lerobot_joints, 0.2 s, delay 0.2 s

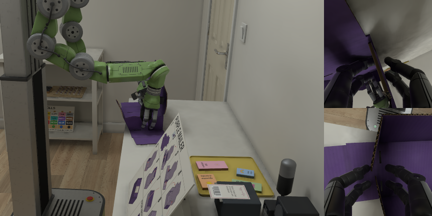R joints -8 -18 67 45 52 -128 -47, 441 -116 38, -16 9 -98, -19 97 12, 28, tips 19 -22 146, 18 22 147, -18 22 146, -18 -22 146. L joints 21 -10 14 85 90 -108 -171, 457 122 28, 30 -76 -57, 93 10 35, 11, tips 18 20 147, 18 -7 142, -18 -18 146, -18 22 148. Torso joints 737. Base. Camera 473 -1681 689, 2 94 -34, 100 0 5
{"right_j1.pos": -8.3, "right_j2.pos": -18.3, "right_j3.pos": 67.1, "right_j4.pos": 45.2, "right_j5.pos": 52.3, "right_j6.pos": -127.8, "right_j7.pos": -46.7, "right_grip.pos": 22, "right_thumb_x.pos": 18.6, "right_thumb_y.pos": -22.4, "right_thumb_z.pos": 146.1, "right_index_x.pos": 18.4, "right_index_y.pos": 21.7, "right_index_z.pos": 146.7, "right_middle_x.pos": -18.4, "right_middle_y.pos": 22.2, "right_middle_z.pos": 146.5, "right_ring_x.pos": -18.4, "right_ring_y.pos": -22.1, "right_ring_z.pos": 146.4, "left_j1.pos": 21.0, "left_j2.pos": -9.9, "left_j3.pos": 14.1, "left_j4.pos": 84.9, "left_j5.pos": 89.8, "left_j6.pos": -108.5, "left_j7.pos": -171.4, "left_grip.pos": 9, "left_thumb_x.pos": 18.1, "left_thumb_y.pos": 19.6, "left_thumb_z.pos": 146.5, "left_index_x.pos": 18.4, "left_index_y.pos": -7.2, "left_index_z.pos": 142.1, "left_middle_x.pos": -18.4, "left_middle_y.pos": -17.8, "left_middle_z.pos": 146.3, "left_ring_x.pos": -18.4, "left_ring_y.pos": 22.3, "left_ring_z.pos": 148.3, "t1.pos": 737.1, "forward.pos": 0.0, "left.pos": 0.0, "turn_left.pos": 0.0}

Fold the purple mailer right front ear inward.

{"right_j1.pos": -8.7, "right_j2.pos": -18.5, "right_j3.pos": 67.5, "right_j4.pos": 45.1, "right_j5.pos": 52.4, "right_j6.pos": -127.9, "right_j7.pos": -46.2, "right_grip.pos": 12, "right_thumb_x.pos": 18.6, "right_thumb_y.pos": -16.6, "right_thumb_z.pos": 146.1, "right_index_x.pos": 18.4, "right_index_y.pos": 13.9, "right_index_z.pos": 146.7, "right_middle_x.pos": -18.4, "right_middle_y.pos": 14.5, "right_middle_z.pos": 146.5, "right_ring_x.pos": -18.4, "right_ring_y.pos": -15.9, "right_ring_z.pos": 146.3, "left_j1.pos": 21.1, "left_j2.pos": -9.8, "left_j3.pos": 13.2, "left_j4.pos": 83.9, "left_j5.pos": 89.6, "left_j6.pos": -107.9, "left_j7.pos": -173.2, "left_grip.pos": 23, "left_thumb_x.pos": 18.1, "left_thumb_y.pos": 18.2, "left_thumb_z.pos": 146.8, "left_index_x.pos": 18.4, "left_index_y.pos": -27.9, "left_index_z.pos": 148.8, "left_middle_x.pos": -18.4, "left_middle_y.pos": -18.3, "left_middle_z.pos": 146.6, "left_ring_x.pos": -18.4, "left_ring_y.pos": 15.9, "left_ring_z.pos": 145.1, "t1.pos": 736.3, "forward.pos": -0.2, "left.pos": -0.1, "turn_left.pos": 0.0}
